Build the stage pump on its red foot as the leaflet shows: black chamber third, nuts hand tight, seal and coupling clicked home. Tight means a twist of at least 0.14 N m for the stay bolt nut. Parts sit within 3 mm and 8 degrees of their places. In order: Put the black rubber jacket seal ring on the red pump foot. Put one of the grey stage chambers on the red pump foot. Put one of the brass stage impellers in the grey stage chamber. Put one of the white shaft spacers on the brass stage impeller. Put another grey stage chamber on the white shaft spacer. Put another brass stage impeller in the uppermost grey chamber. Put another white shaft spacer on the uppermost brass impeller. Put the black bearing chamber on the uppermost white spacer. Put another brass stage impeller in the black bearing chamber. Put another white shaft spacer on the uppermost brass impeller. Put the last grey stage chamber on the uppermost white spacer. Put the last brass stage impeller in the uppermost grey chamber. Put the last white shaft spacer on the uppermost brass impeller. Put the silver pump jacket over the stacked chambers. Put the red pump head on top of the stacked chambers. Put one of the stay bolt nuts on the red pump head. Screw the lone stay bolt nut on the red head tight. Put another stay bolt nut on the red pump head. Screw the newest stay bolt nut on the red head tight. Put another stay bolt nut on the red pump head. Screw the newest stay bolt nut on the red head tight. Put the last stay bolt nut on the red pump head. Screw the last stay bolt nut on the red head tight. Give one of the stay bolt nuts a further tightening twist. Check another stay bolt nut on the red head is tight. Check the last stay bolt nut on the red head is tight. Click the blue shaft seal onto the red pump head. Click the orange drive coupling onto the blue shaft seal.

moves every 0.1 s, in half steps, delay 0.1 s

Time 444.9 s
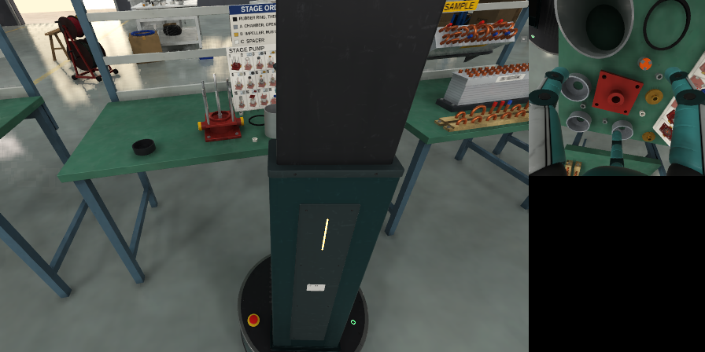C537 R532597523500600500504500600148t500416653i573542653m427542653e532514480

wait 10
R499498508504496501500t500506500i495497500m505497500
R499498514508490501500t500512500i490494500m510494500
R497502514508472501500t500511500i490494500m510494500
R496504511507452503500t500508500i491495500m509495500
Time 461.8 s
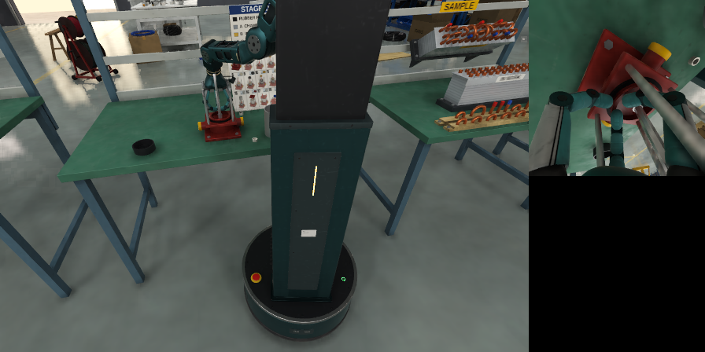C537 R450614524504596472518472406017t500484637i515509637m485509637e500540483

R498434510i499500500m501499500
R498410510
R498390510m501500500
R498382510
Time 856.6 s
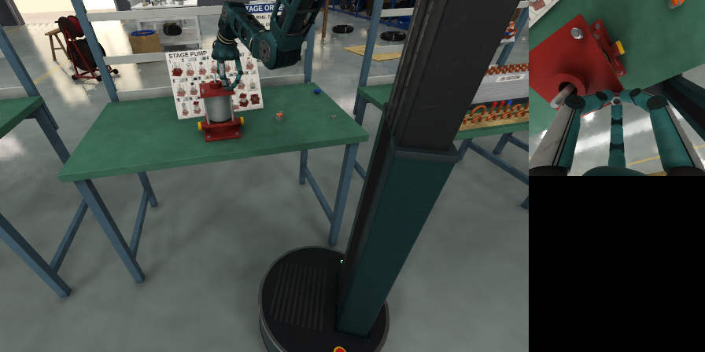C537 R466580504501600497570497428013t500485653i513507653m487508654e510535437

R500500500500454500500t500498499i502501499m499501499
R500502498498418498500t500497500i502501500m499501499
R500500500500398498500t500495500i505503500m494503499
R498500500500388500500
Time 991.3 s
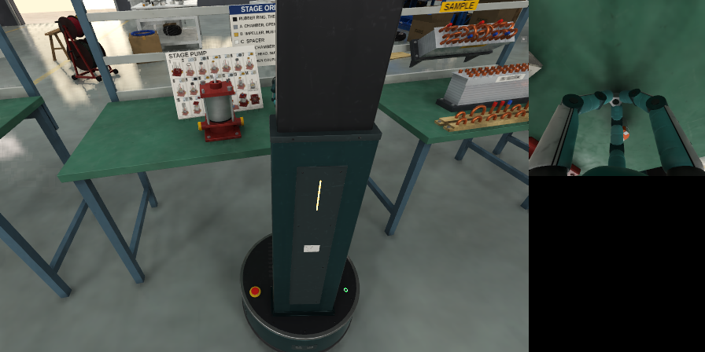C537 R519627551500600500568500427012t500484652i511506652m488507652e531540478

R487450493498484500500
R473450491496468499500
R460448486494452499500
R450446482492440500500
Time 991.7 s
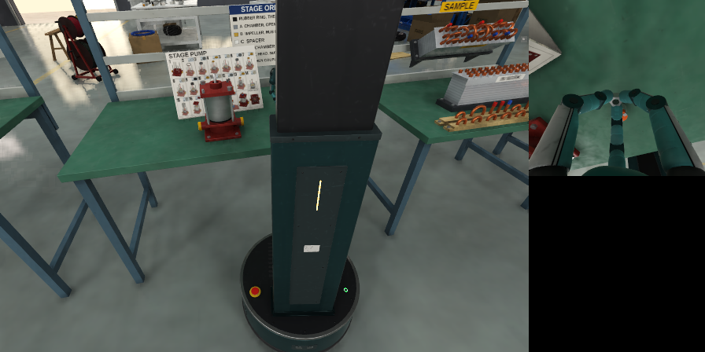C537 R517617549501600499576499435012t500484652i511506652m488507652e531541475

R446446482492436500500
R445446481492434500500
R445448479491434502500
R445448479491434502500
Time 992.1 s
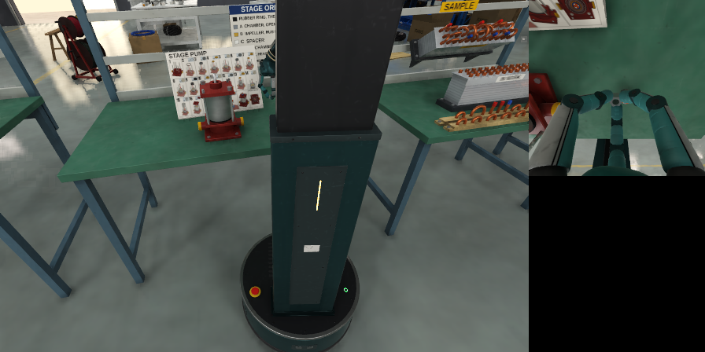C537 R506606545503600495597496475012t500484652i511506652m488507652e528539479

R447450480491438502500
R450454482491444502500
R464466487491456502500
R477478492493472503500
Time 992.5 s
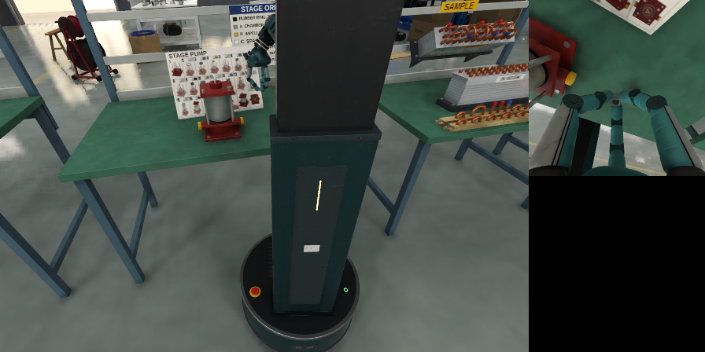C537 R495595541504600491598498520012t500484652i511506652m488507652e523535485

R489490494496488501500
R496496497
hold
R500500500500500502500
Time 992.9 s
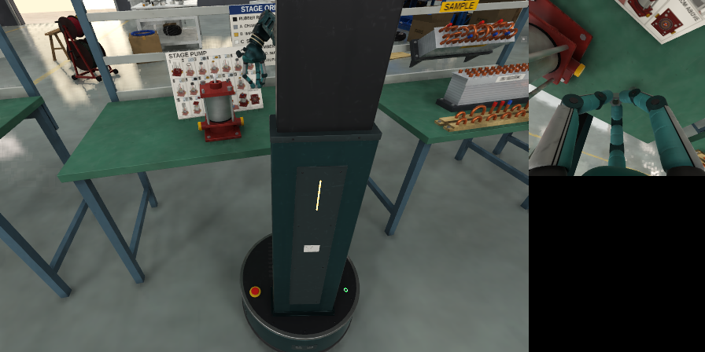C537 R492592540505599489595499532012t500484652i511506652m488507652e520533488

hold
R502500500500500500500
B499500500
B491500500
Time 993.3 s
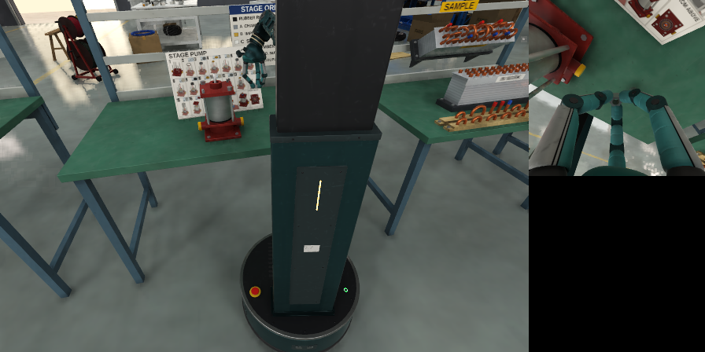C537 R492592540504599489595500533012t500484652i511506652m488507652e521533488

B476500500
B460500500
B450500500
R498492487 B448500500
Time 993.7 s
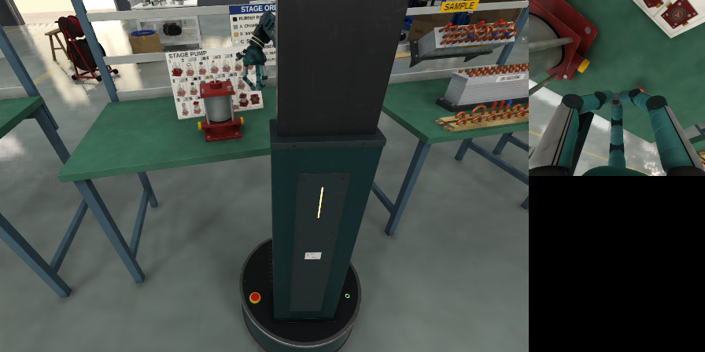C537 R492593533504599488595500533012t500484652i511506652m488507652e521533479

B452500500
B464500500
B480500500
hold
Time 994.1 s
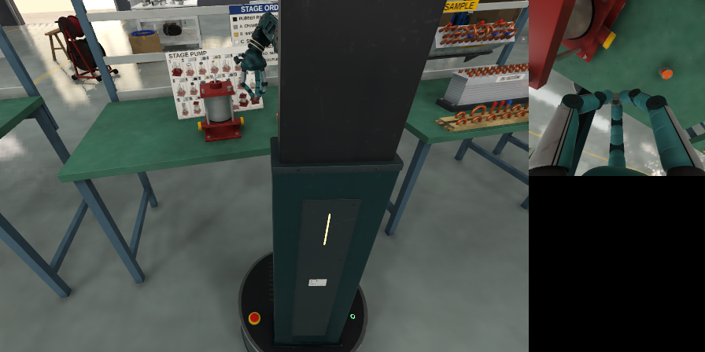C537 R491592510504599490595499533012t500484652i511506652m488507652e520533459

hold
hold
hold
hold
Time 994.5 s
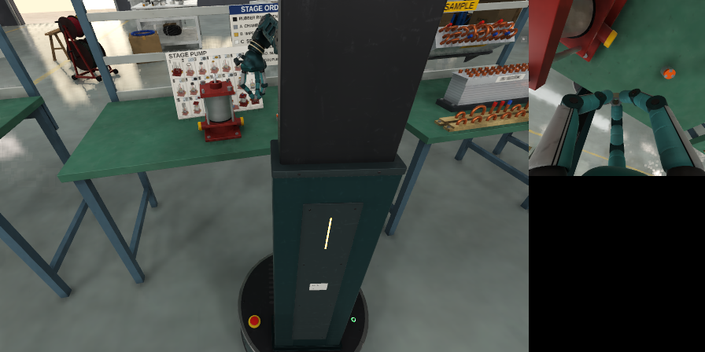C537 R491593511504599489595500533012t500484652i511506652m488507652e520533458

R489482492502498500500
R477464492504496503500
R456436487506492503500
R433416479507488505500
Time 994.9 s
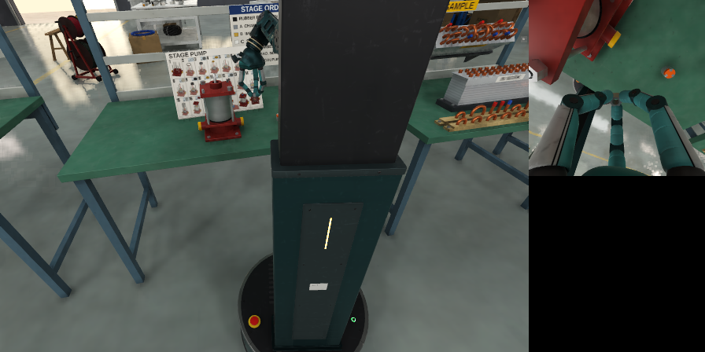C537 R489589509504599490594500534012t500484651i511506652m488507652e520534457

R408414468509482506500
R391430463509474506500
R375456464507460503500
R369482471506446503500i488492493m512492493
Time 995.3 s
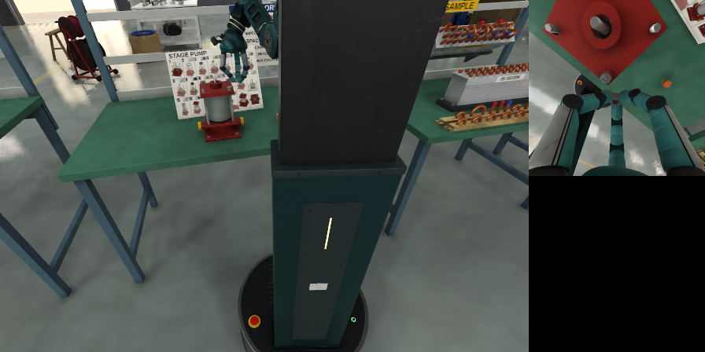C537 R471572504501600497589501546012t500484651i511506652m488507652e511533455

R381506483502438502500i488492493m512492493
R402520491502436502500i488492493m512492493
R436524494500450502500i488492493m512492493
R467522494500470502500i488492493m512492493
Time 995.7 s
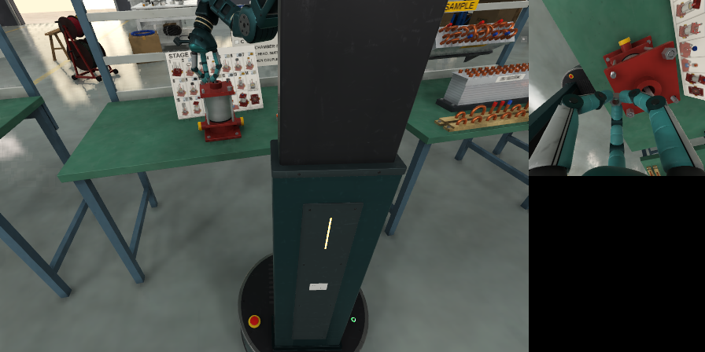C537 R446572500500600500562500579012t500484652i511506652m488507652e495522460

R488514498500486502500i488492493m512492493
Ri488492493m512492493
Ri488492493m512492493
Ri488492493m512492493
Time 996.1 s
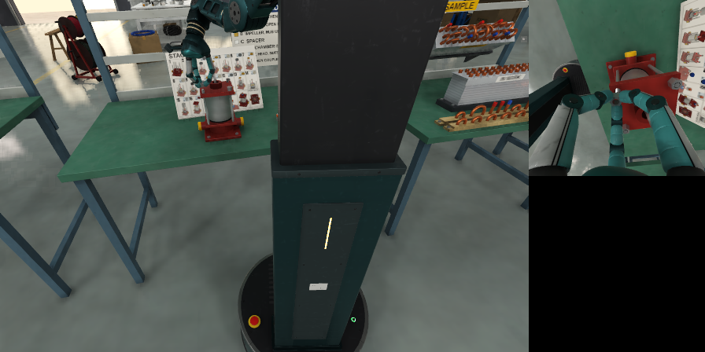C537 R442575499500600500549500587012t500484652i511506652m488507652e491517462

Ri488492493m512492493
R502508502i488492493m512492493
R503516507i488492493m512492493
R501518506i488492493m512492493
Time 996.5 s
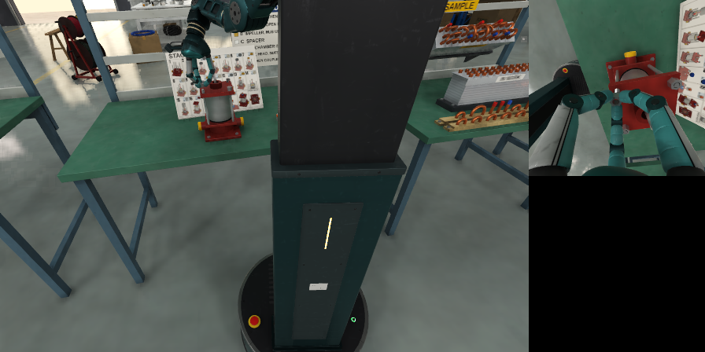C537 R442576500499600500550501587012t500484651i511506652m488507652e491517462

R500516502i488492493m512491493
R500514500i489492493m511491493
R500512500i489492493m511491493
Ri489492493m511491493
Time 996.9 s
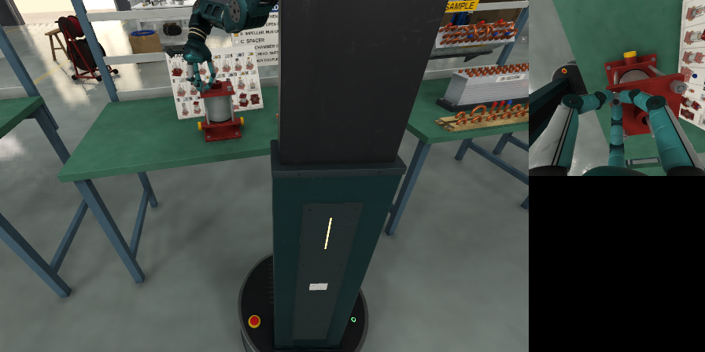C537 R442580500499600500550501587012t500484652i511506652m488507652e491516463

Ri489492493m512491493
Ri489492493m512491493
Ri489492493m511491493
R500502500500508500500i489492493m511491493
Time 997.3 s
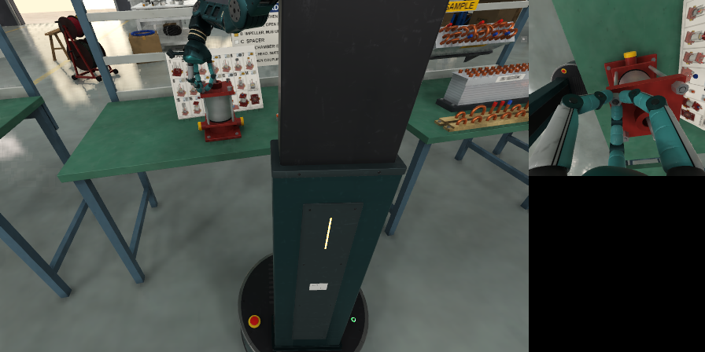C537 R442580500499600500550501587012t500484651i511506652m488507652e490516463

R500502500502546498500i489492493m511491493
R500502500502588498500i489492493m511491493
R500502498502610500500i489492494m512491493
R500502498502616500500i489492494m512491493
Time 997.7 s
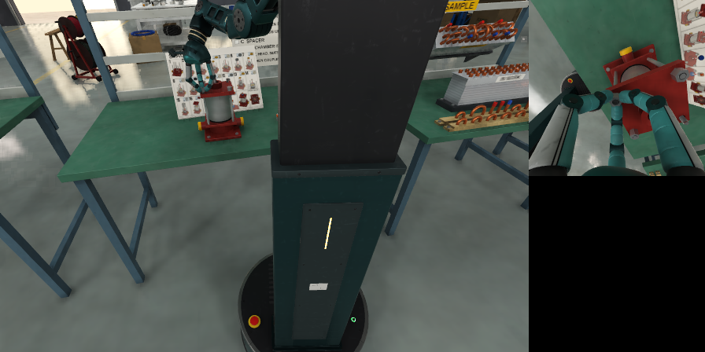C537 R442580500501600501574499567012t500484651i511506652m487507652e494523459

R498502500502616498500i489492493m512491493
R498502500502614498500i489491493m511491493
R498502500502614498500t500509496i489491493m512491493
R498502500502608498500i489492493m512491493
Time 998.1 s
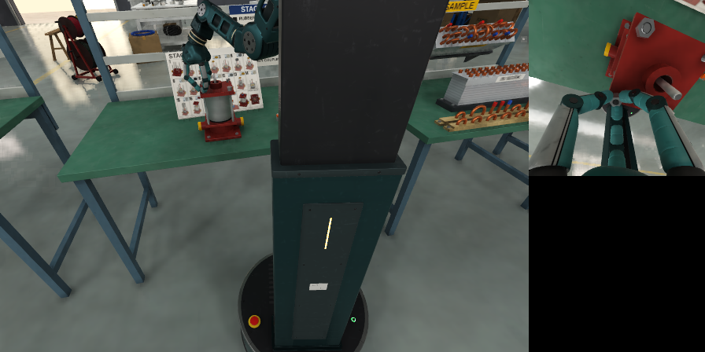C537 R442580500503600501599497490012t500485651i511506652m487507652e499533448

R496500501502570500500i489492493m512491493
Ri489491493m512491493
Ri488491493m512491493
Ri488491493m512491493
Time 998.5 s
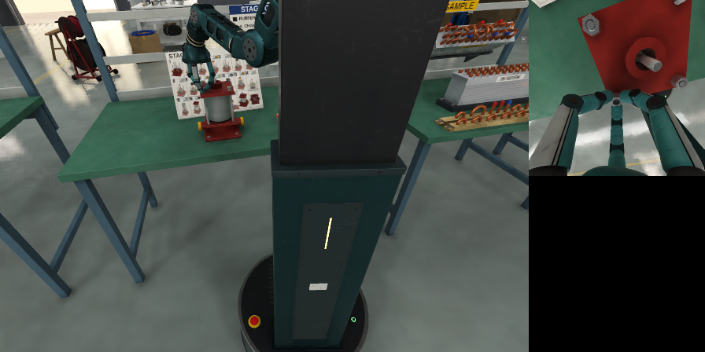C537 R442580500503600500582497443012t500485651i511507652m487507652e499535443

Rt500506497i491493495m509493495
R498498502500498500500t500502499i497498498m503498498
R498498502500494500500t500499500i501500500m499500500
R498498502500492500500t500499500
R498498502500486500500t500498500i501501500m499501500
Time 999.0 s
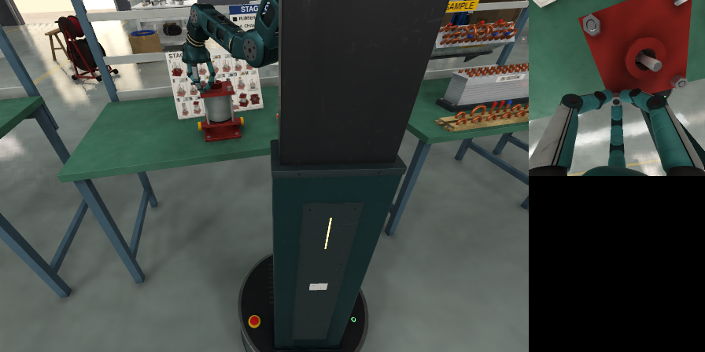C537 R442580500503600500583497444014t500484651i512507652m486508652e499535443

R500498500500456500500t500497500i501501500m498501500
R500500500500420500500t500497500i503502499m497502499
R500500500500396500500t500499500
R502500500498388500500
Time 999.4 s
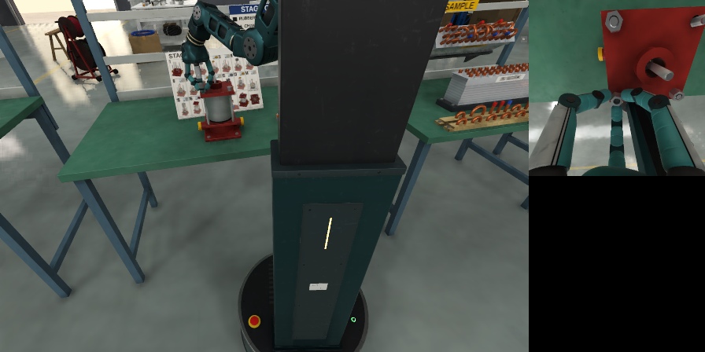C537 R442580500504600501596497473020t500481651i515509652m484509652e499534446

R500500502498386500500t500499500i503502500
R500500502500386500500t500498501m499501501
R500498500500386500500t500498501i502501501
R500498500498384500500
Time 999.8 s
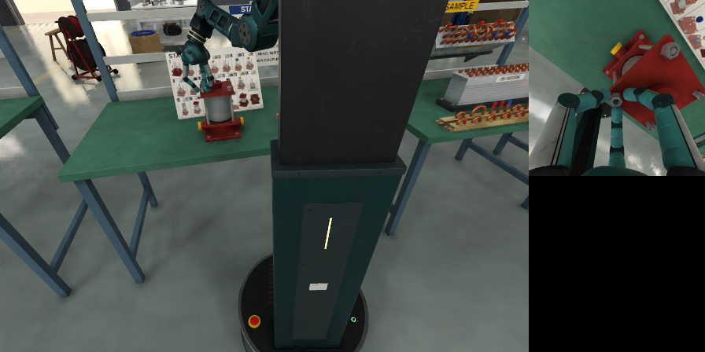C537 R442580500502600504585496552024t500480652i518510652m482510652e496527455

R500498500498384500500t500499500
R500500500498394500500
R500500500500432500500
R500498498500474500500
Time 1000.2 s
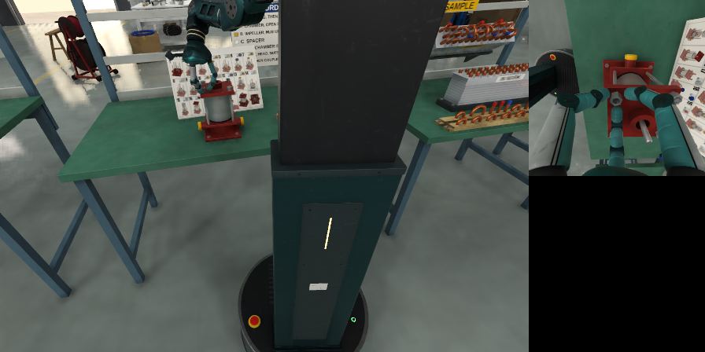C537 R442580500499600504520497598027t500478652i519511653m481511652e487512464

hold
hold
R500500500
hold
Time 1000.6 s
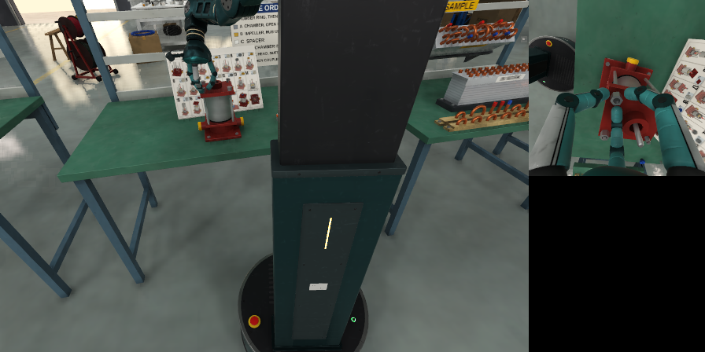C537 R442580500499600504509497600027t500478652i519511653m481511652e485509465

Rt500504500i495497500m504498500
hold
R498500500t500504500i495497500m504498500
Rt500504500i495497500m504497500
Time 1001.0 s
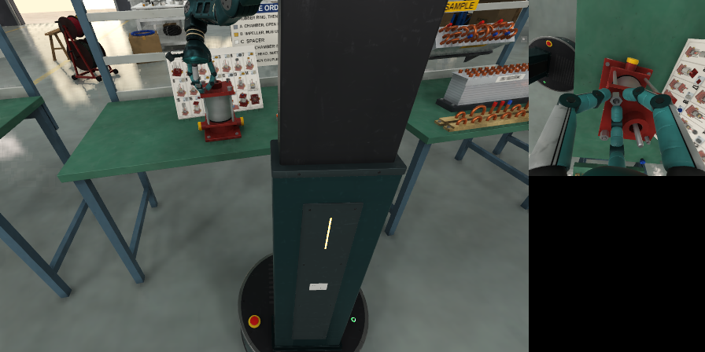C537 R442580500499600504509497600021t500481652i516509653m484509652e485509465

R500500500t500504500i495497500m504498500
Rt500502500i495497500m501500500
Rt500502499i496498498m504498498
Rt500507497i491495494m509495495
Rt500508496i490494493m511494494
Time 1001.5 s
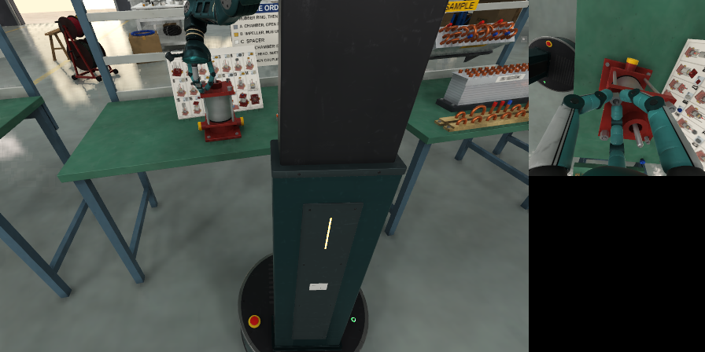C537 R442580500499600504509497600014t500484653i512507654m486508653e485508465

hold
hold
R500498500500502500500
R500498500500514500500
R500500500500534500500
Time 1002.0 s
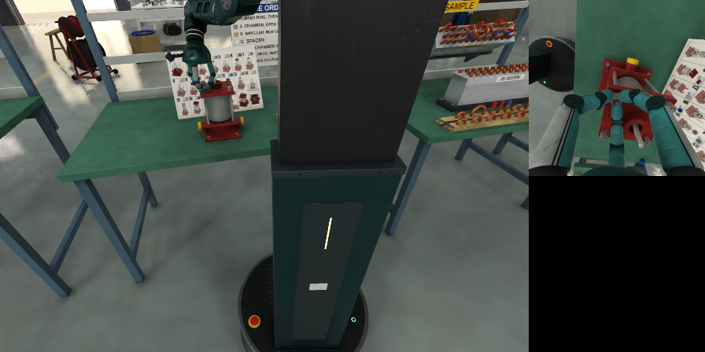C537 R442580500499600503509497599012t500485652i511507653m487508652e485509465

R500500500500562500500
R502500500500590500500
R502500500502608502500
R500500500502614502500t500509496i488493494m512493494
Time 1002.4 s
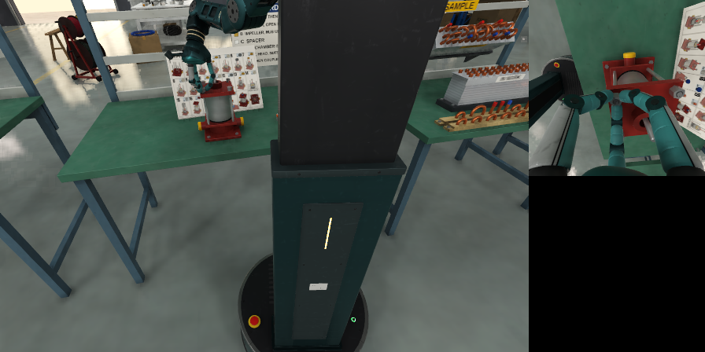C537 R442580500501600504550496587012t500485652i511506652m487508652e490518461

R500500500500616502500t500510495i487493493m513492493
R500500500500614500500i487492492m513492492
R500500500500614500500m513492492
R500500500500614500500m513492492
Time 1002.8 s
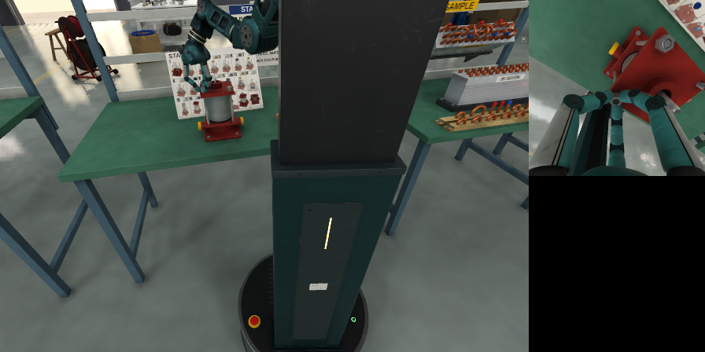C537 R442580500503600502598496521012t500485652i511506653m487507652e498530451

R498498500502602502500
R498498500502580500500
R498498500502552500500
hold
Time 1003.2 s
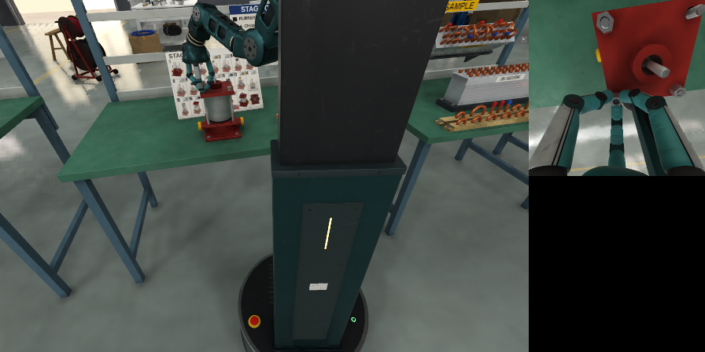C537 R442580500504600500587497451012t500485652i511506652m487507652e499535444

hold
R498498502500500500500
hold
hold
R498498500500496500500t500505498i493496497m507496497
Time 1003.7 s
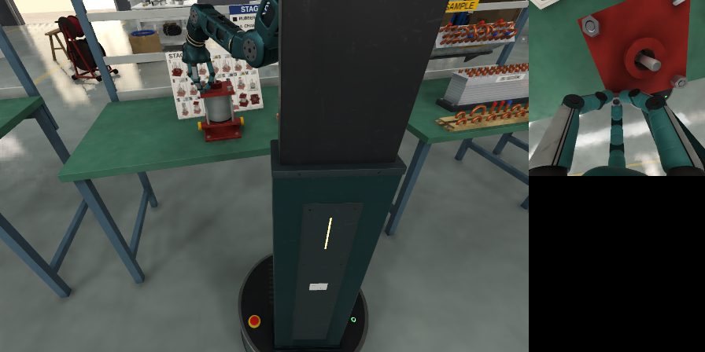C537 R442580500503600500582497442012t500485652i511506652m487508652e499535443

R498498500500494500500t500499500i499500500m501500500
R498498500498492500500i501500500m499500500
R498500500498484500500t500498499i501501499m499501499
R498500500498454500500t500498500i501501499m499501499
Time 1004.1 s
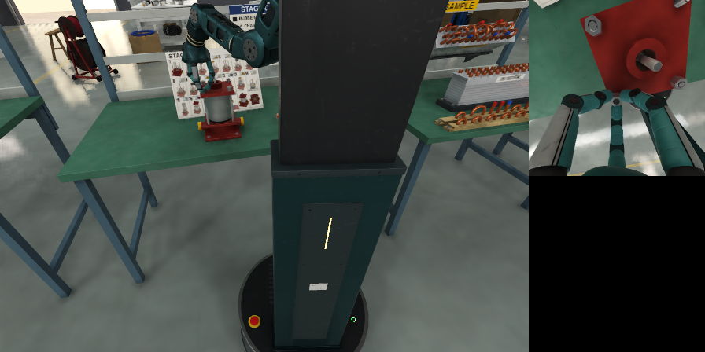C537 R442580500503600500583497445015t500484652i513507653m486508653e499535443

R500500500500420498500t500497500i501501499m498501500
R500500500500396500500t500496500i506503499m496502500
R502502500498388500500t500497500i506504499m496502500
R500500500498386500500t500498501i505503500
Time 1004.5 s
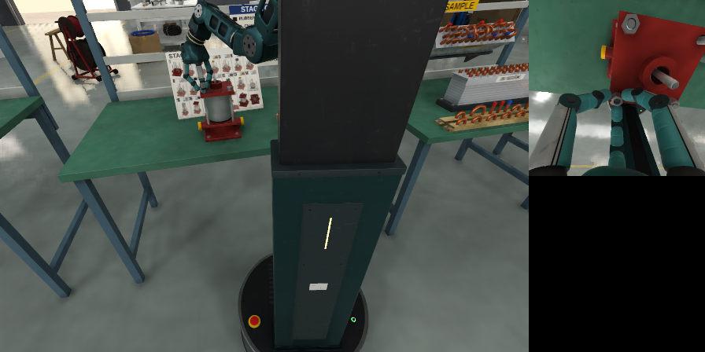C537 R442580500504600502600496492021t500481652i516509652m483510652e499533448

R500500500498384500500t500499501i501501501
R500500500498384500500
R500498502498386500500
R500498500500386500500
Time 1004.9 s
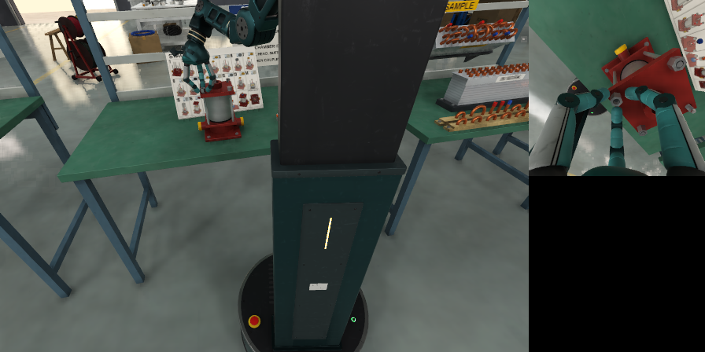C537 R442580500502600504572496569028t500478653i520511653m481511652e494523458

R500498500500392500500
R500498498498432500500
R498498498
hold
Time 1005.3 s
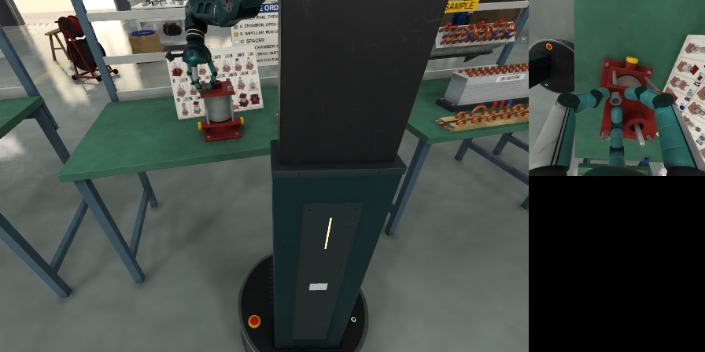C537 R442580500499600504510497599028t500478653i519511653m481511652e485509465

R500500500500500500500
hold
hold
Rt500503500i497498500m502499501
